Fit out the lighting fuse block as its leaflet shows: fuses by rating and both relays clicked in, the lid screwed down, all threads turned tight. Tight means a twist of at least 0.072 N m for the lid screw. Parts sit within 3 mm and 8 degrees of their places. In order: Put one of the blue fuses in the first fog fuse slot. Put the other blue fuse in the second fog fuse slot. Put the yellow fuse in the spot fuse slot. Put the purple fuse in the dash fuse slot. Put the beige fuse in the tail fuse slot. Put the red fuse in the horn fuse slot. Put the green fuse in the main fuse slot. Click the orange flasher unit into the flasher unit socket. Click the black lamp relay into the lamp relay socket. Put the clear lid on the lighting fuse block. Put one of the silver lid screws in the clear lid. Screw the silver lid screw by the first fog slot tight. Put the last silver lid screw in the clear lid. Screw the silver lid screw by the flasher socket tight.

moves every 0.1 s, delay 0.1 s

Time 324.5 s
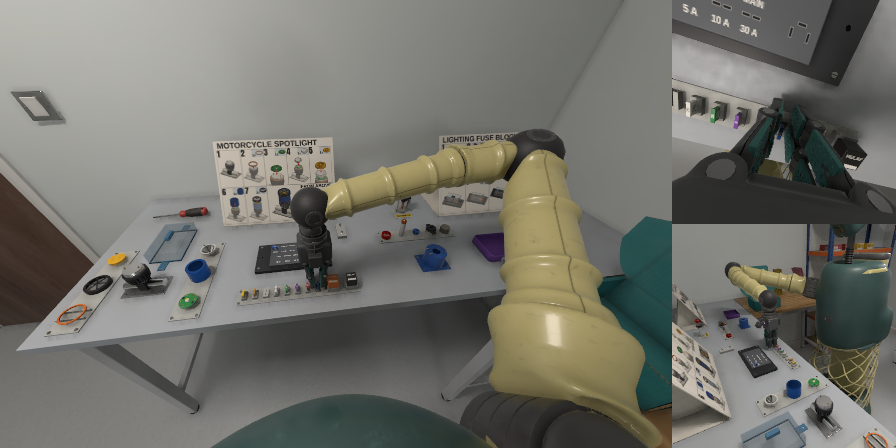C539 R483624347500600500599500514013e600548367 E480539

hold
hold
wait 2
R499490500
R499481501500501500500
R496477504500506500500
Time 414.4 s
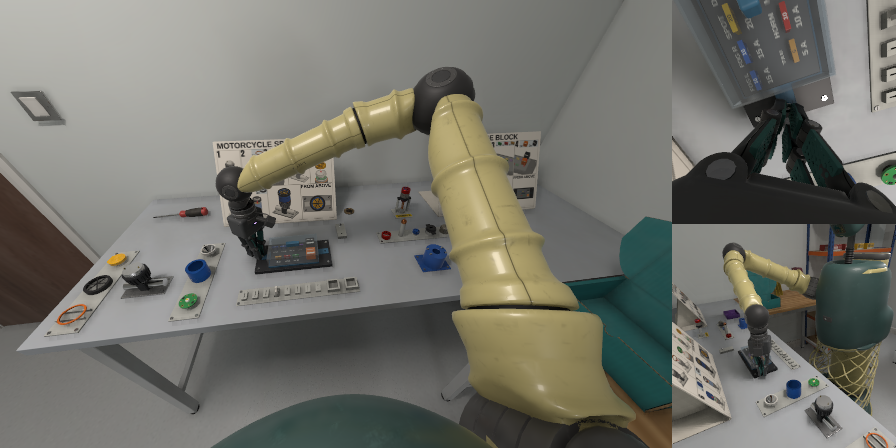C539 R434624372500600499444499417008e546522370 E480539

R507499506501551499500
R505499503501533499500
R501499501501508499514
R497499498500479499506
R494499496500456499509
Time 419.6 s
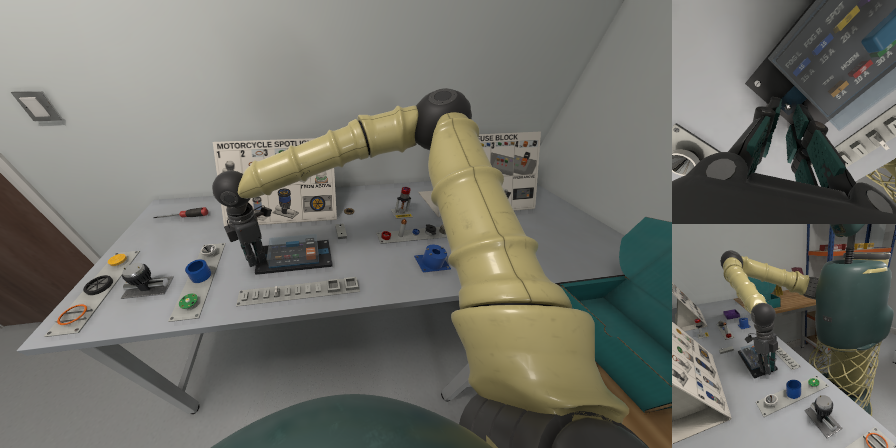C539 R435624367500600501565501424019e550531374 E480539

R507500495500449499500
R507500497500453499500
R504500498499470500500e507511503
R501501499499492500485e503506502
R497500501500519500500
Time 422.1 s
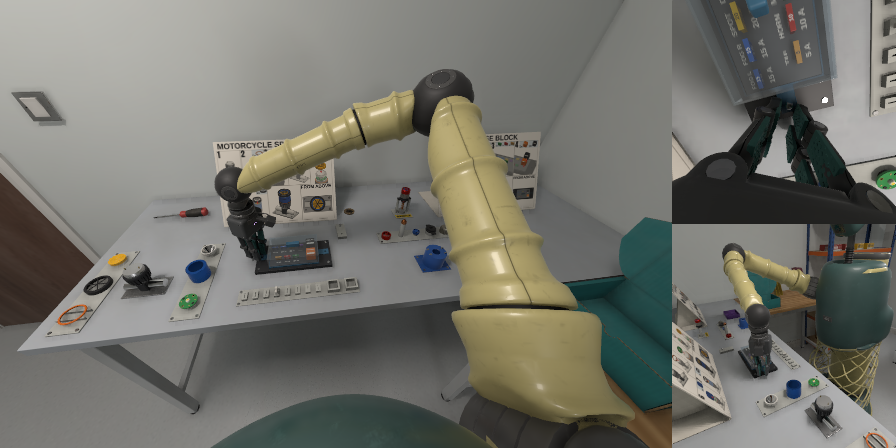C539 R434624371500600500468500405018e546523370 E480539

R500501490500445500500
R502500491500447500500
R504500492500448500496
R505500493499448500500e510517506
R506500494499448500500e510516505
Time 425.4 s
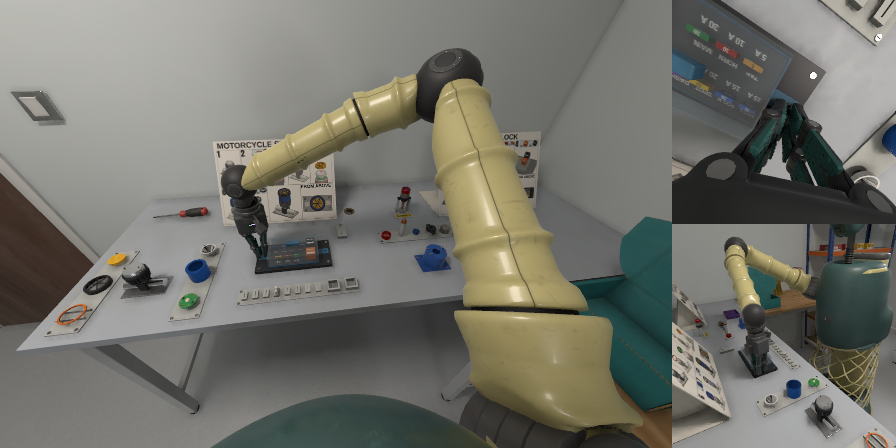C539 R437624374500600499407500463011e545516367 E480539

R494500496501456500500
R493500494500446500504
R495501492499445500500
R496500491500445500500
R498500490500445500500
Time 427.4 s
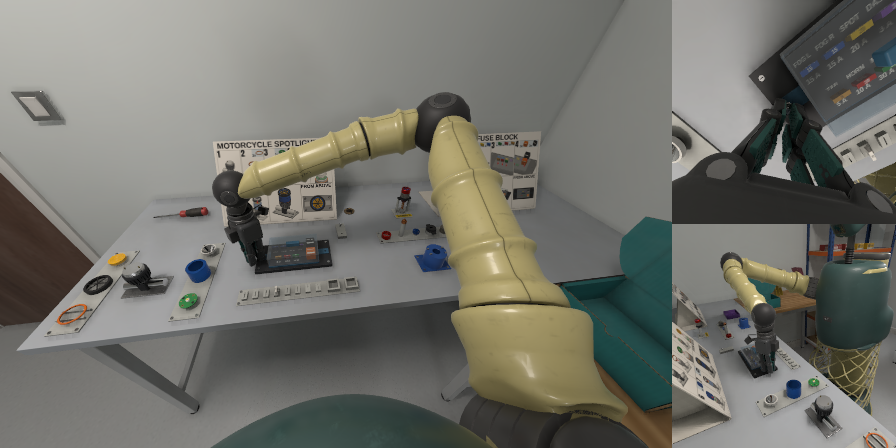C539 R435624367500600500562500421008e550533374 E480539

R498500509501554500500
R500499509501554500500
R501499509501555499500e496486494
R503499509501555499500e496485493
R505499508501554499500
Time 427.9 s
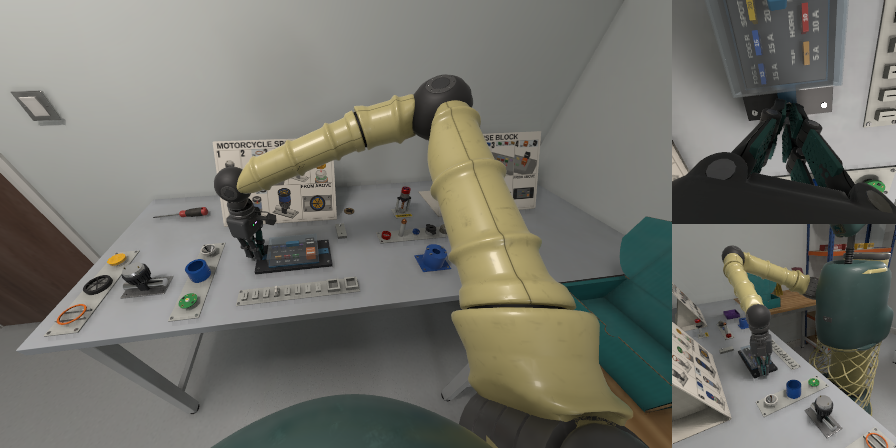C539 R434624371500600499463499407008e547525371 E480539

R507499507501555499500
R507499505501551499500
R505499503501532499500
R502499501501508499514
R497499498501479499506
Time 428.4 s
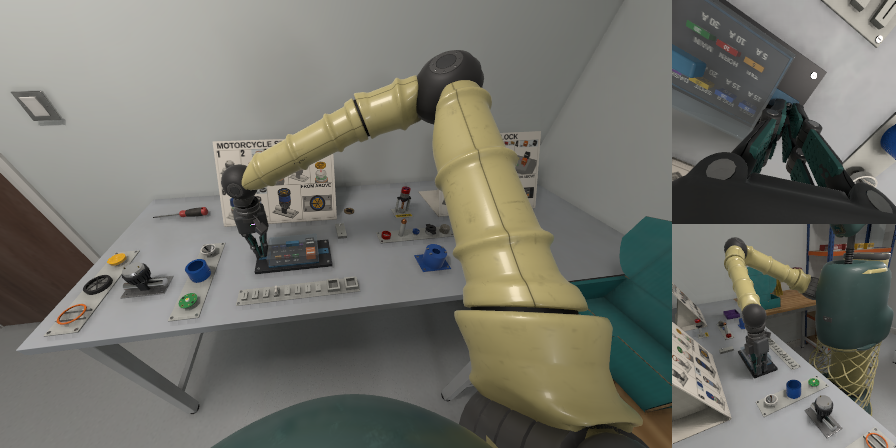C539 R437624374500600500407500463008e546516367 E480539

R494499496500456500509
R494500494500446500500
R495501492500444500500
R496500490500445500500
R497500490500445500500
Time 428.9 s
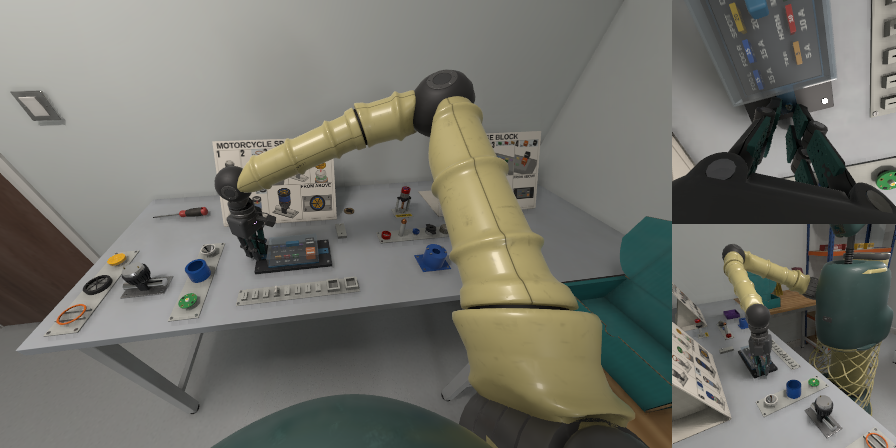C539 R434624371500600500468500405018e547523370 E480539

R500501491500445500500
R502500491500446500500
R504500492500447500496
R505500493500447500500
R506500494500448499500
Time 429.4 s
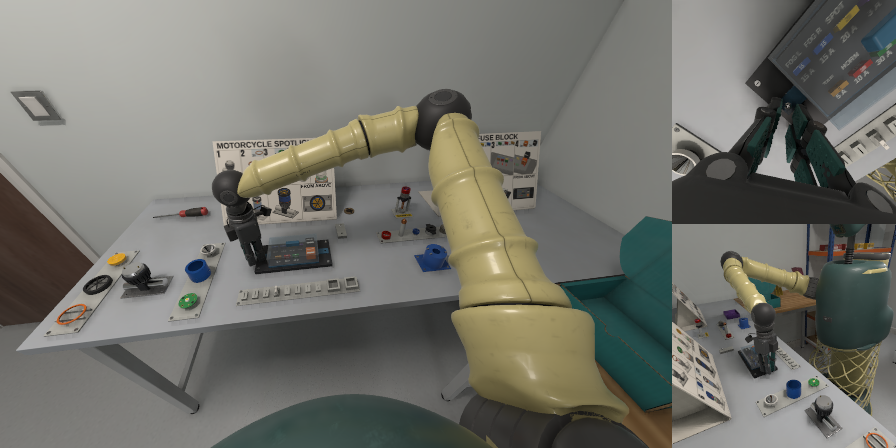C539 R435624367499600501565501424014e550531374 E480539

R507500495499449499500
R507500497499453500500
R505501499500471500500e507510503
R501500499500492500486e502505502
R496500500500518500500
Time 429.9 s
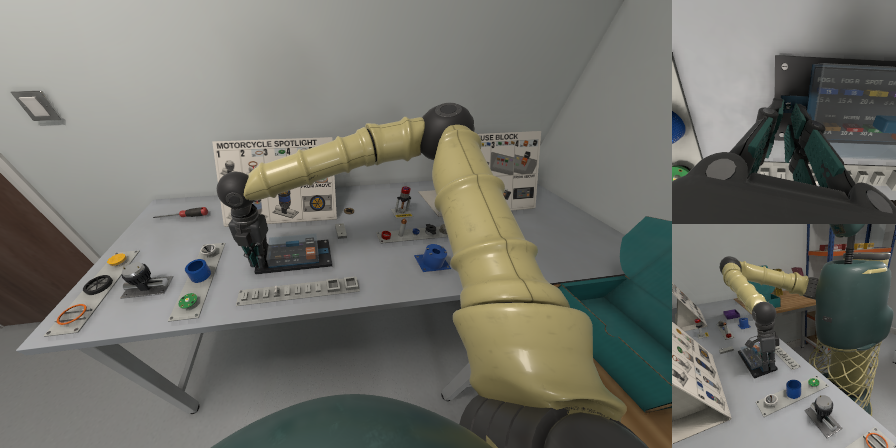C539 R438624365500600500599500489014e555538376 E480539

R493500502500540500500
R493500504500550500500
R493500505500553500500
R494500507500552500500
R496500508501553500500
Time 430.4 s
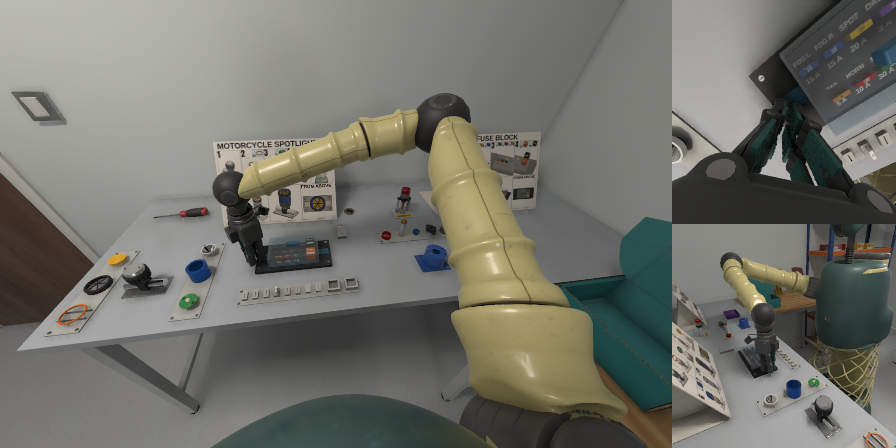C539 R435624367500600500561500421008e551533374 E480539

R498500508501552500500
R500500509501552500500e494487494
R501500509501552499500e496487494
R503500509501554499500
R505500508501555499500
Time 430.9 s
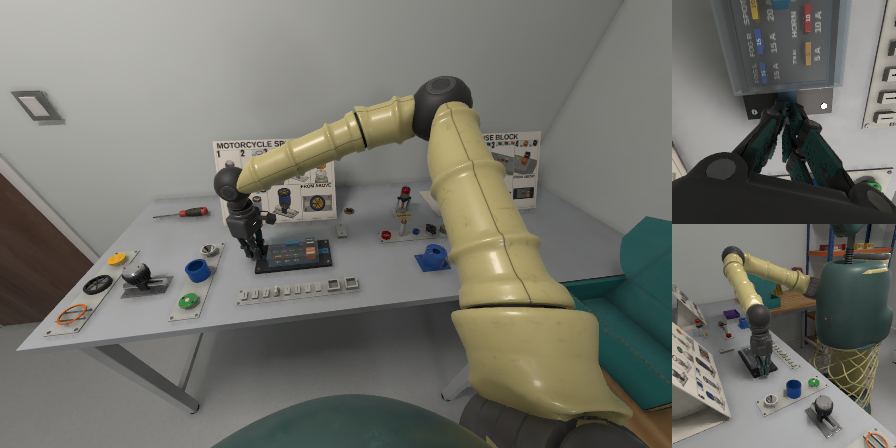C539 R434624371500600499466499406008e547526371 E480539

R507500507501556499500
R508499506501552499500
R505499503501533499500
R502499501501512499500
hold
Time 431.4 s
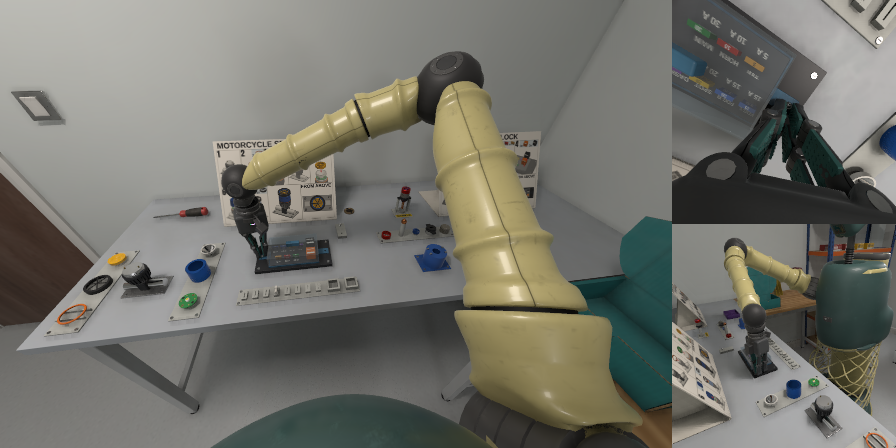C539 R437624374500600500407500462008e546517367 E480539

hold
hold
hold
R500499500500501500515
R500499500500498500507
R497500498500477500500
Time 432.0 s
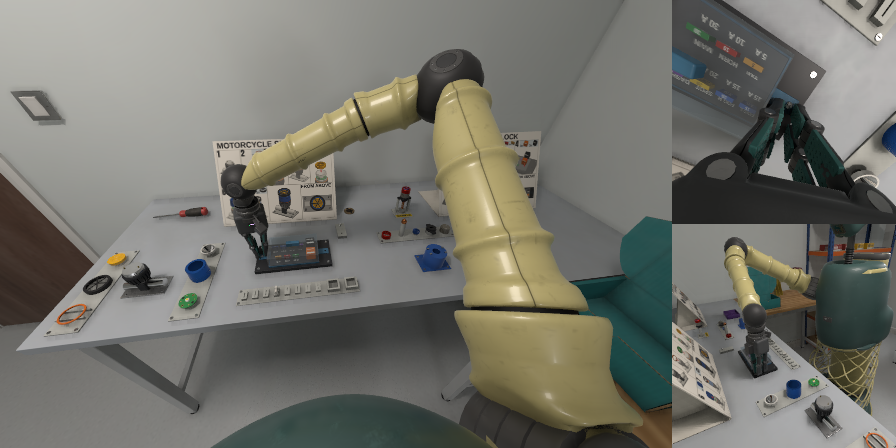C539 R437624374500600500407500464019e546516367 E480539

R495501496500455500497
R494501494500446500500
R494500492500445500500
R496500490500445500500
R498501490500445500500
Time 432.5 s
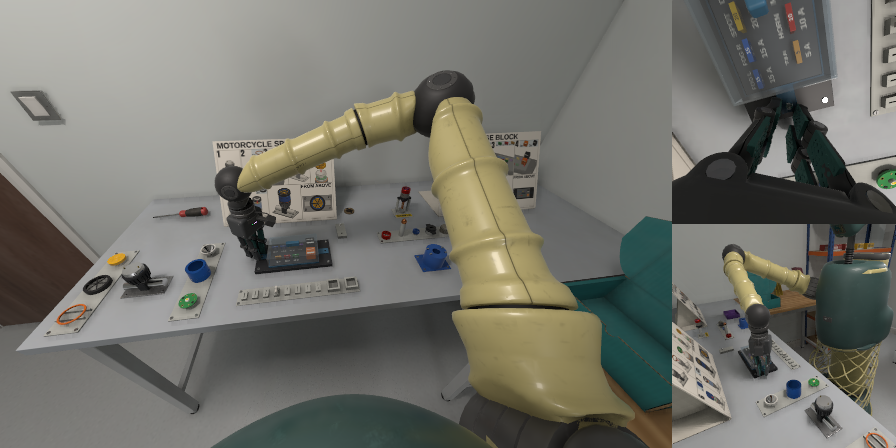C539 R434624371500600500468500405018e547524371 E480539

R500501491500446500500
R502500491500446500500
R504500492500447500496
R505500493500447500500
R506500494500448499500
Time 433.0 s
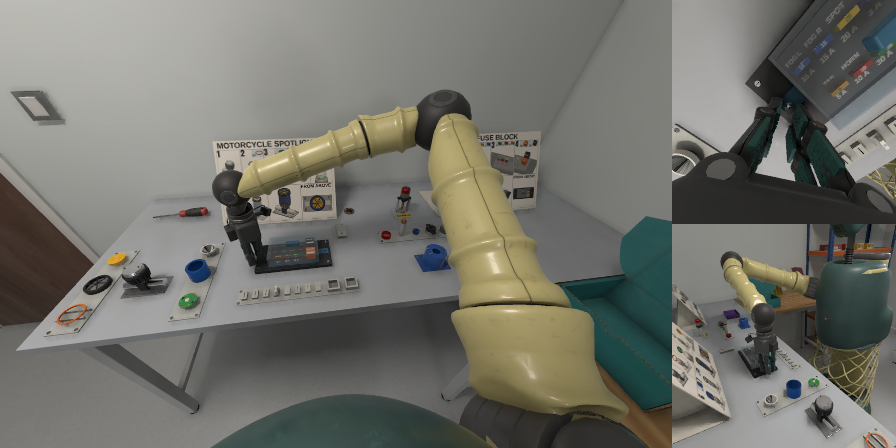C539 R435624367499600501565501424015e550532374 E480539

R508500495500449499500e510516505
R507500496500452500500
R505501498499470500500
R501500500499492500486
R496500501500519500500
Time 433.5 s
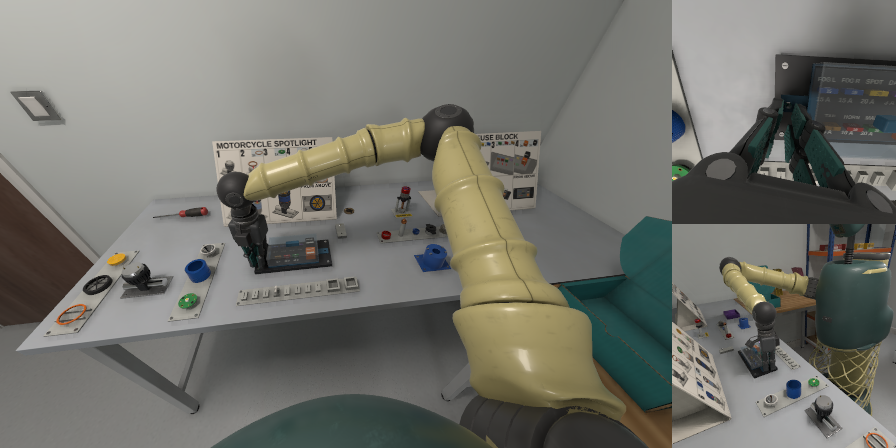C539 R438624365499600500599501489014e555539376 E480539

R493500502500541500500
R492500504500550500500
R493500505500552500500
R494500507501553500500
R496500508501553500500
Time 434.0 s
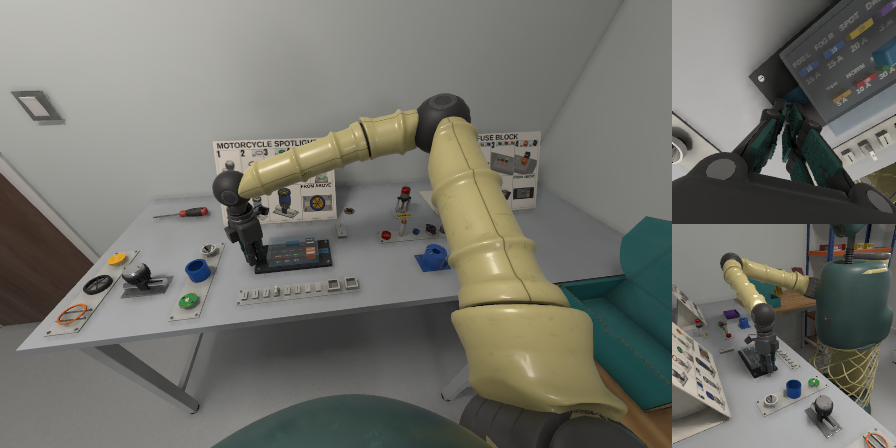C539 R435624367500600500561500421008e551533374 E480539

R498500509501553500500
R499500509501553500500e495487495
R501500509501553499500
R503500509500553499500
R505499508501554500500
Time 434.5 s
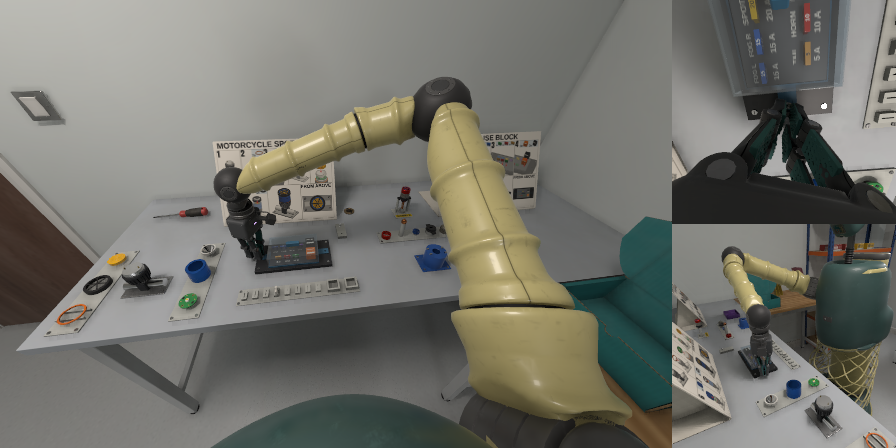C539 R434624371500600499465499406008e547526372 E480539

R507499507501554499500
R507499505501551499500
R505499503501534499500
R502499501501513499514
R498499499500485499507
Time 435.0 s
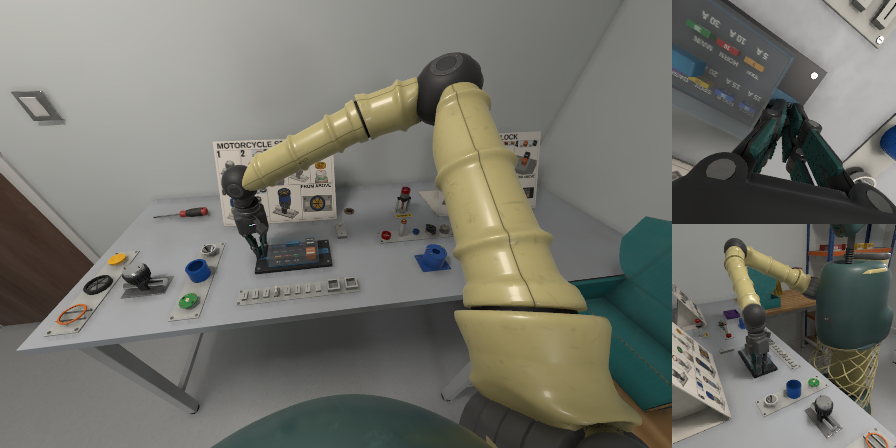C539 R437624374500600500407500463008e546517367 E480539

R494499496500459499511
R493500494500447500500
R494501492500445500500
R497500491500446500500
R498500491500446500500
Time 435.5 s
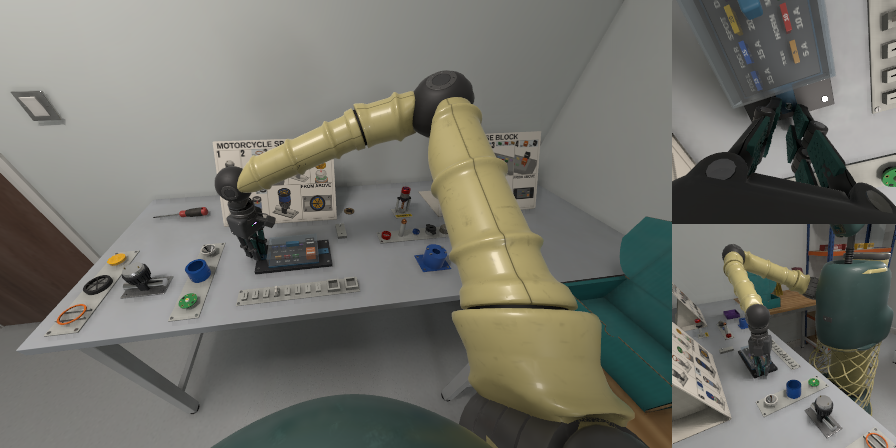C539 R434624371500600500464500407019e547524371 E480539

R499501491500447500500
R501500491500448500500
R503500492500448500496
R505501492499447500500
R506501493499447500500e510517506
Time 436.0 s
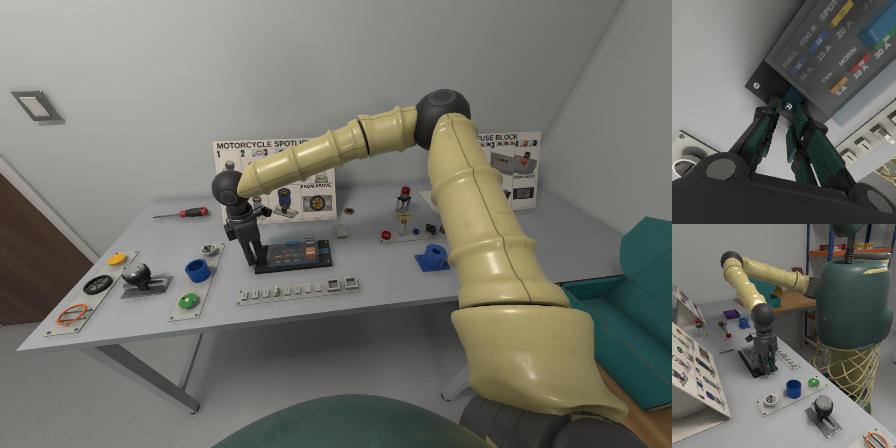C539 R435624367500600501560501420016e550531374 E480539

R507500495500448500500e511516505
R508500497500449500500e511514504
R506500498500465500500
R502500499500485500485
R498501500500511499500
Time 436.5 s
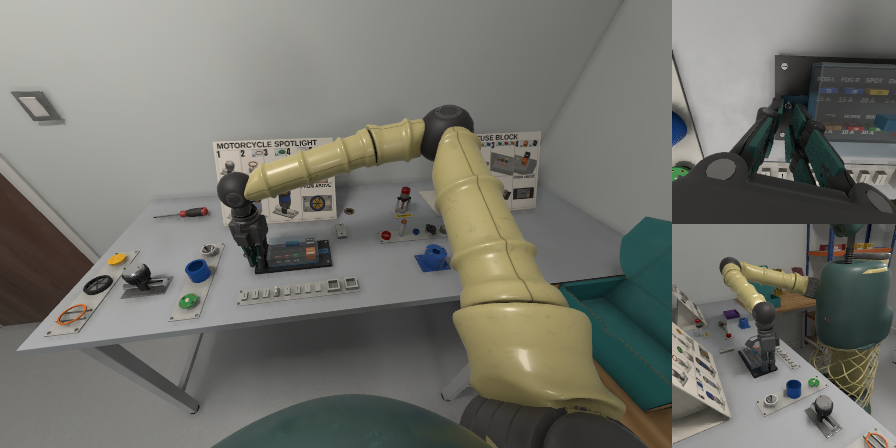C539 R438624365499600500599501489015e555539376 E480539

R494501502500535499500
R493501503500548500500
R493501505500552500500
R494501507500553500500
R495501508500555500500e493489496
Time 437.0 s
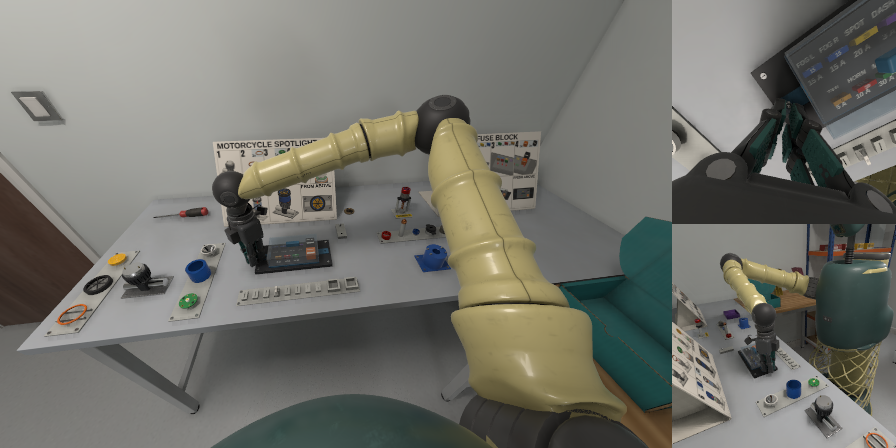C539 R435624366500600500567500426008e551534375 E480539

R497501509501554500500e494489496
R499501509501553500500
R501501509501554500500
R503501509501555500500
R505501509501555499500
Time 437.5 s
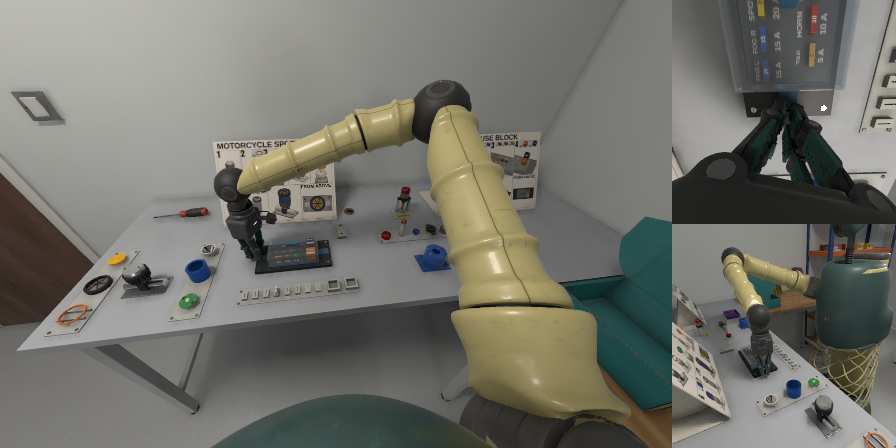C539 R434624371500600499471499404008e548527372 E480539

R506501507501554499500
R507500506501554499500
R506500504501542499500
R503500502501519499500
hold
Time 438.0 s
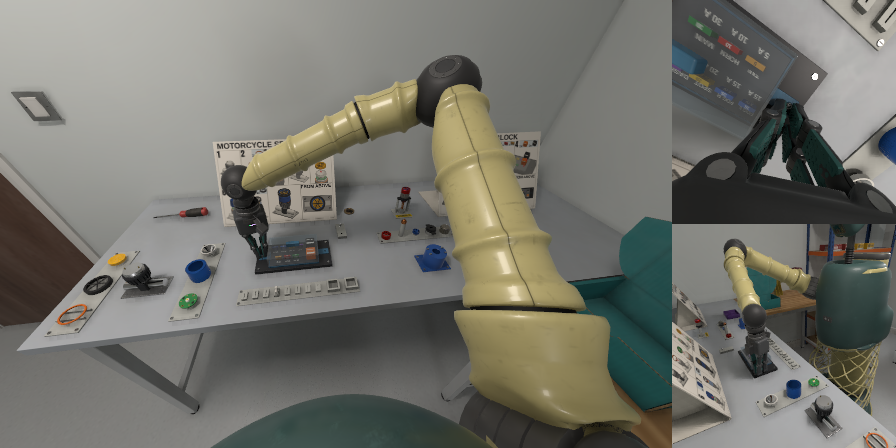C539 R437625374500600500408500461008e546518368 E480539

hold
R500499501500501500514
R500499500500498500507
R497499498500479500500
R494499496500458500511
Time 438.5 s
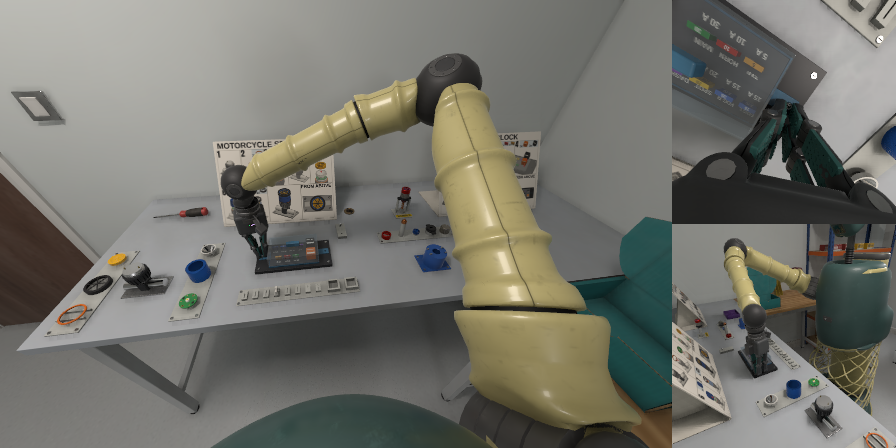C539 R437625374501600500409500458008e546517368 E480539

R494499494500448500500
R495499492500445501500
R496501491500445501500
R497501491500446500500
R499500491500447500500
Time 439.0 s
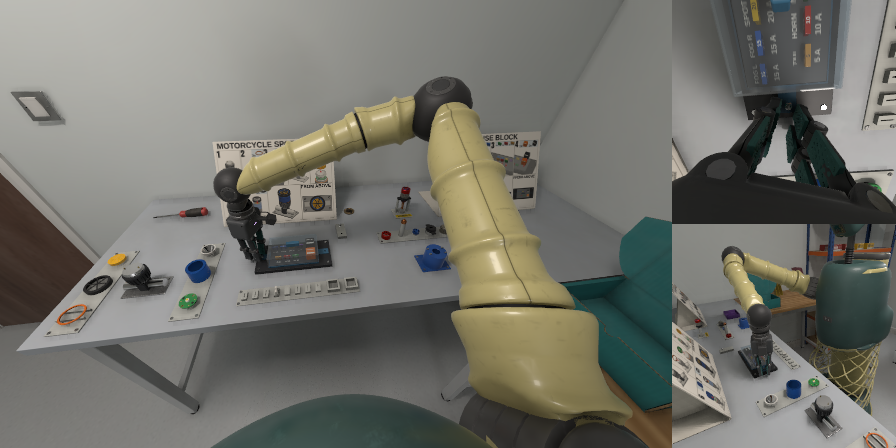C539 R434624370500600501485501401019e547526372 E480539

R502500491500447500500
R504500492499448500496e508517506
R505500492499447500500e509517506
R506501494500447500500e509515505
R507500495500448500500e510513504
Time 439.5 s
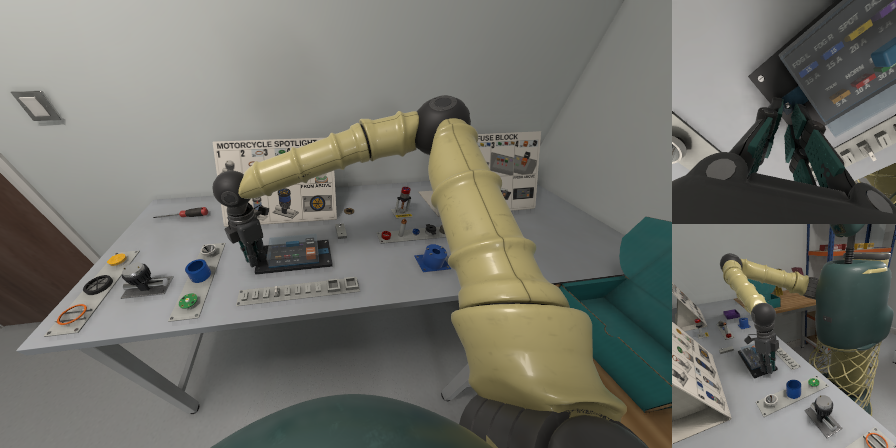C539 R436624366500600500576500435015e551535375 E480539

R508500496500450500500e510513503
R505500498500466500500e507509502
R502500500500487500485
R497501501500514499500
R494501501500537499500
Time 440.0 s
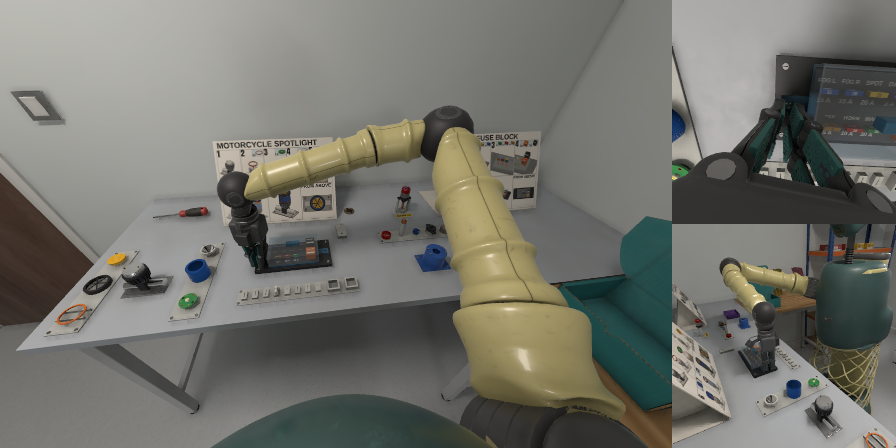C539 R438624365499600500599501486008e555539376 E480539

R492501503500549500500
R493501505500553500500
R494501506500553500500
R495500507500553500500
R497500508501553501500e495489496
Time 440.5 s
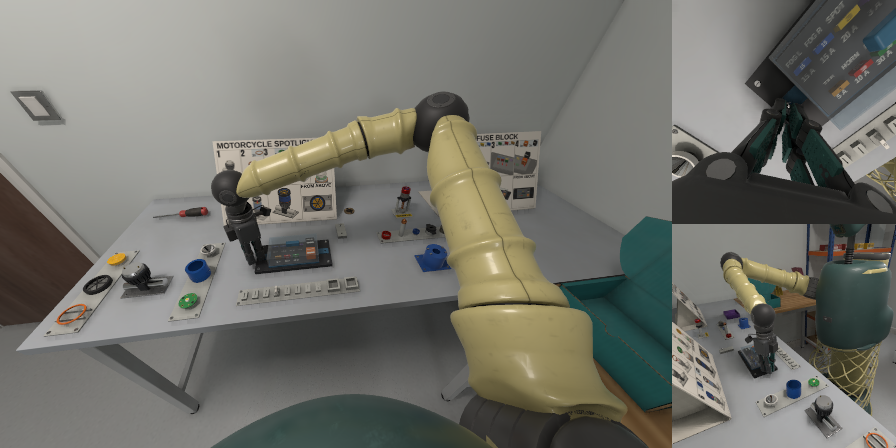C539 R434624367501600500548499412008e550533374 E480539

R499500509501553501500
R501500509501553500500
R502500509501554500500
R503500509501554500500
R506500508501555500500
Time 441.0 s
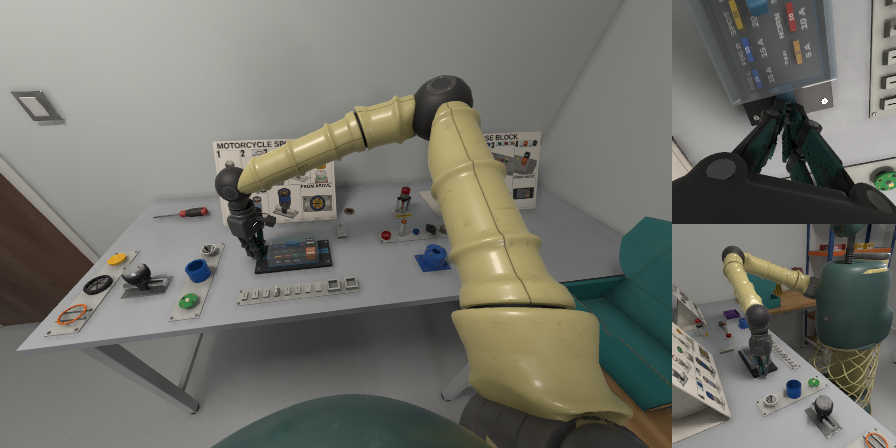C539 R434624372500600500450500413008e547526371 E480539

R507500506501554499500
R506500504501539499500
R503499501501518499514
R499499499500491500506
R495499497500465500500
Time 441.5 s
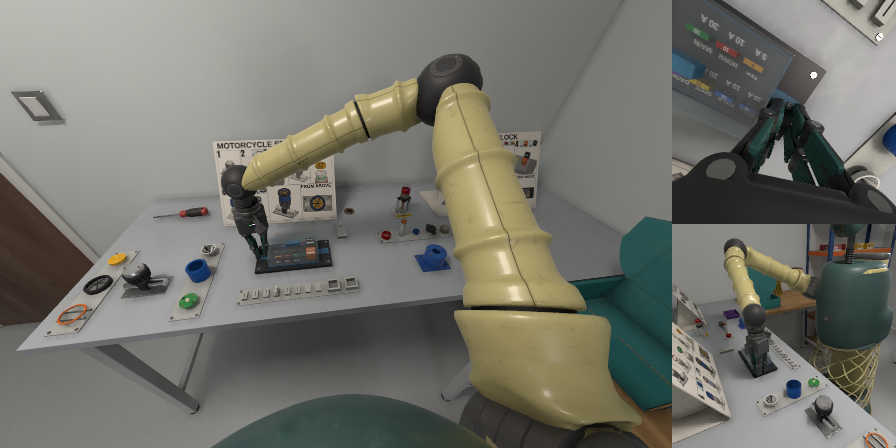C539 R437624374500600500408500462018e546518368 E480539

R494500495500450500503
R494500492500446500500
R495500491500446500500
R497500491500446500500
R499501491500446500500
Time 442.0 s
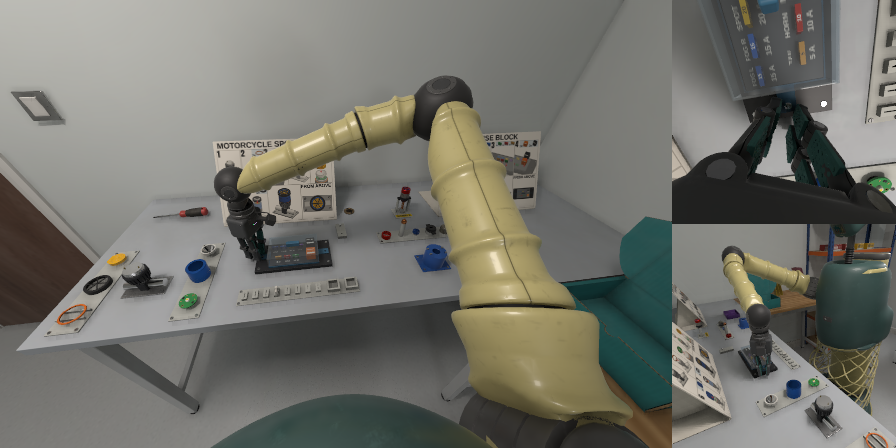C539 R434624371500600500478500402018e547526372 E480539

R501500491500448500500
R503500492500448500496
R504500492500447500500e508517506
R505500493500447500500
R507501495499448500500
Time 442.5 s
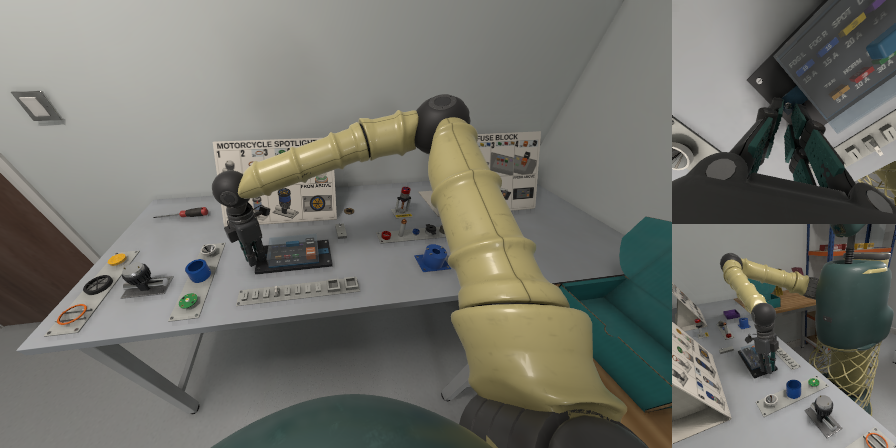C539 R435624366500600501571501429014e551534375 E480539

R508500496500449500500
R506500497500459500500
R503500499500478500500
R499501500500503499486
R495501501500529499500
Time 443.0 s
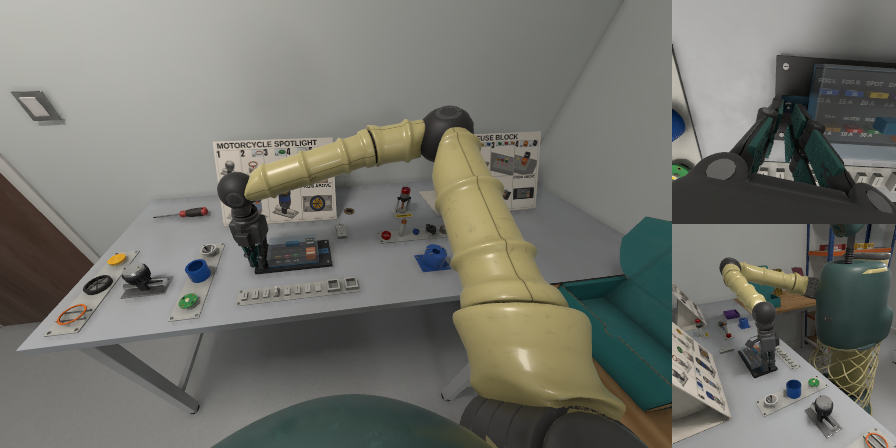C539 R438624365499600500599501489014e555539376 E480539

R492501502500545500500
R493501504500552500500e491492498
R493502506500553500500
R495503507500553500500
R496503508501553500500
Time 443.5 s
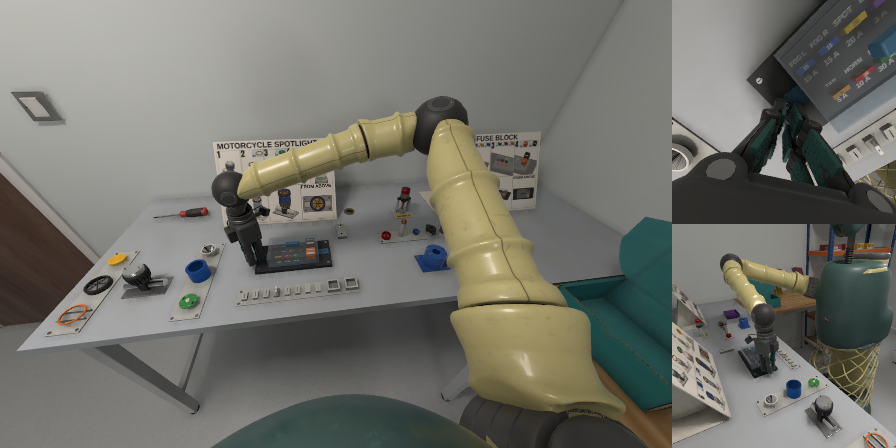C539 R434625367501600500555500416008e550535375 E480539

R499503509501553500500
R501503510500554500500
R503503509500554500500
R505503508501554500500
R506503507501552500500
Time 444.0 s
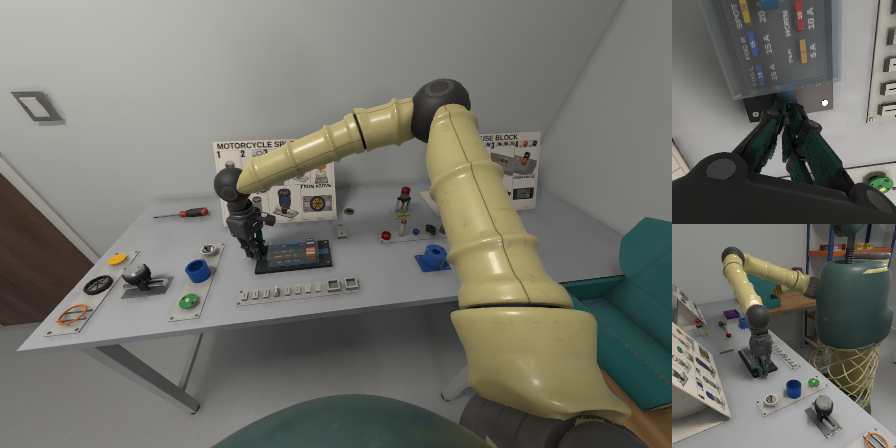C539 R434625372500600499458500409008e547527372 E480539

R507503506501553500500
R508503505500548499500
R505503502500528499500
R502503500
R501503499501501500500
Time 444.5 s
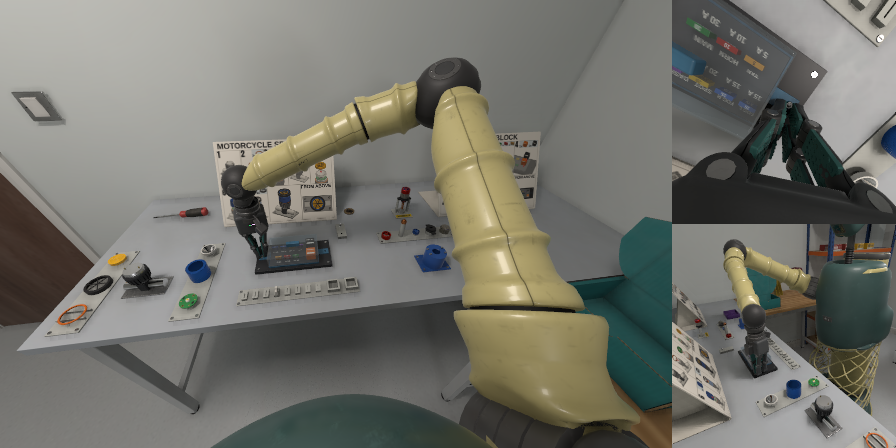C539 R437625375500600499407500463008e546519368 E480539

hold
hold
R501501499500500500515
R501499499500500500507
hold
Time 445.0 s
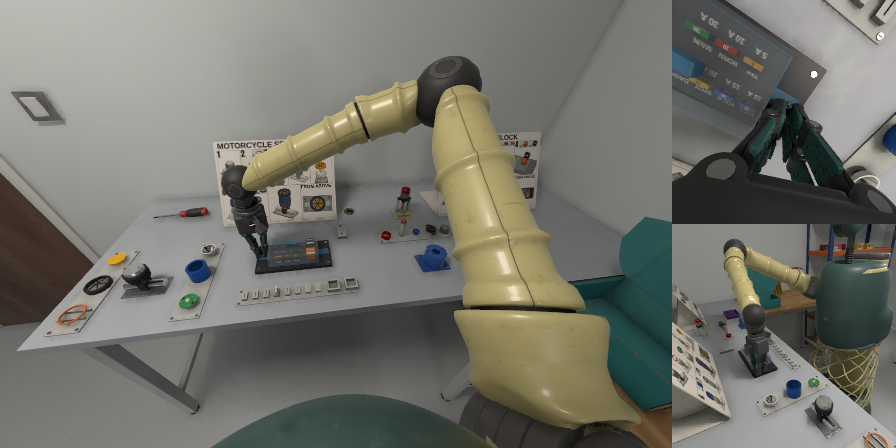C539 R437625374500600500407500464015e547518368 E480539

R501499500
R500499500
hold
hold
hold
R500491500
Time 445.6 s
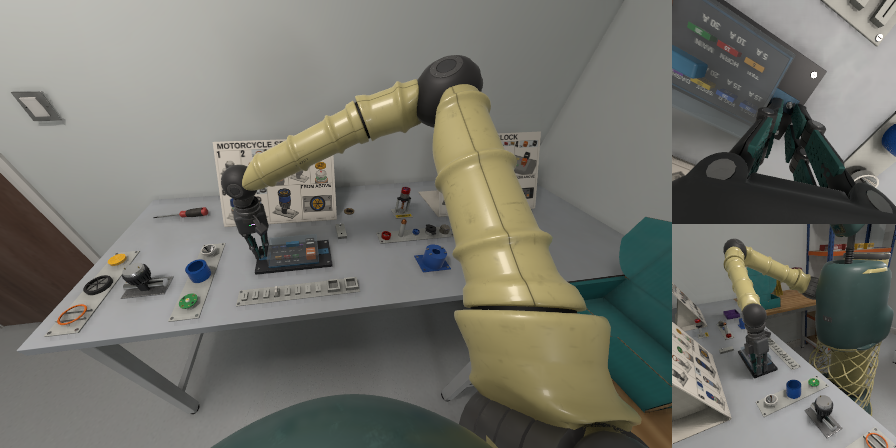C539 R437624374500600500407500463015e547518368 E480539

R500481500
R501471500e508492495
R504467501500500500503
R519472509500502500500
R536481517500504500503
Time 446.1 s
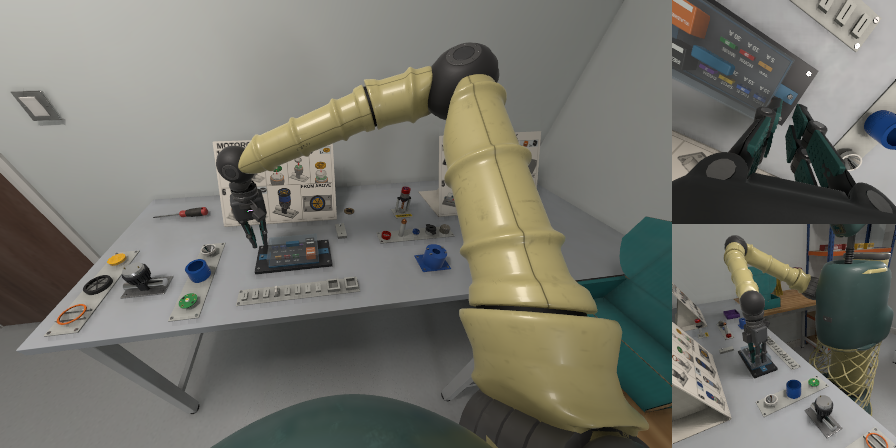C539 R439611375500600500407500463018e551514366 E480539

R547491521499505500500
R550498523499505499503
R550500523500506499500
R550500522500506499503
R551500522500506500500
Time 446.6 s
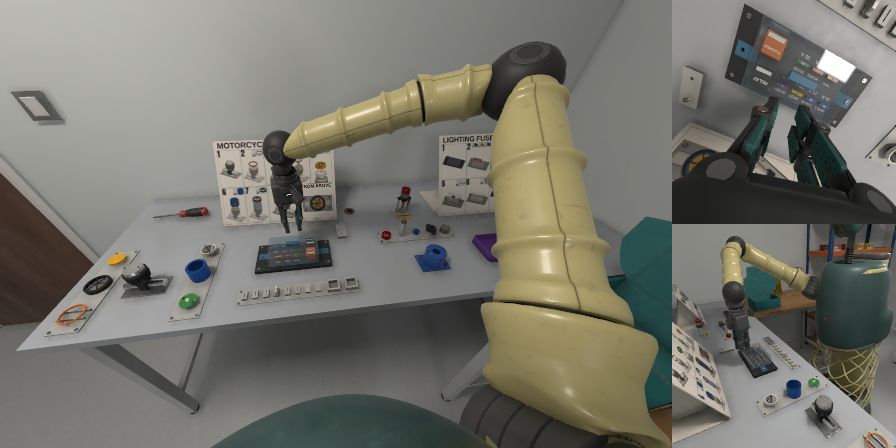C539 R465608387500600500404500473026e575514362 E480539

R551500523500505500503
R550500523500505499500e541512490
R547500522500506499500
R542503519500505499500
R533506515501504499500
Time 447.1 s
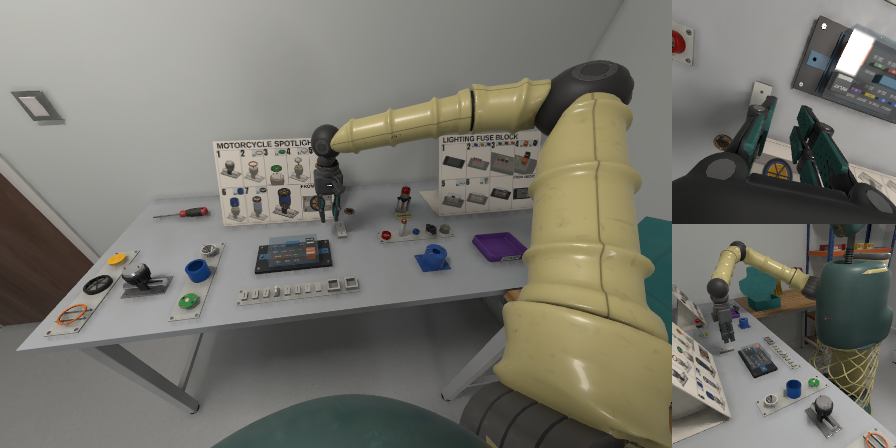C539 R492608399499600499401499484030e599519356 E480539

R520514509
R509521504500501499503
R503521502
R500516500
R499508499
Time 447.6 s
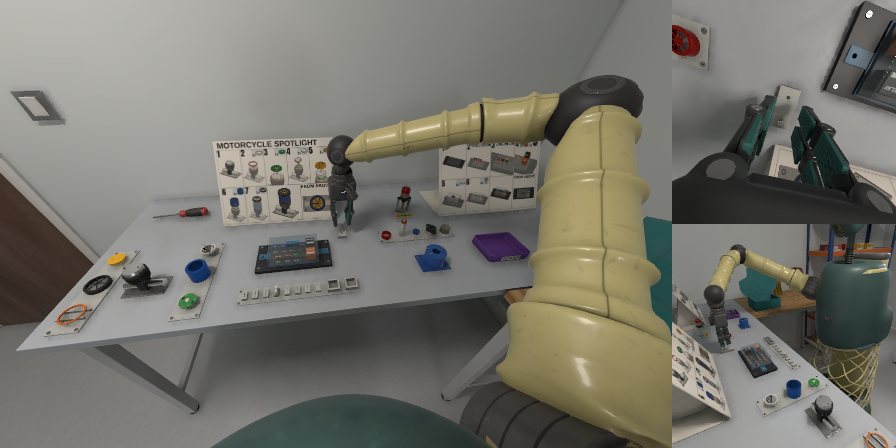C539 R501617403500600499401500487033e605524354 E480539

hold
hold
hold
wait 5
R500506500500500500485
R500512500
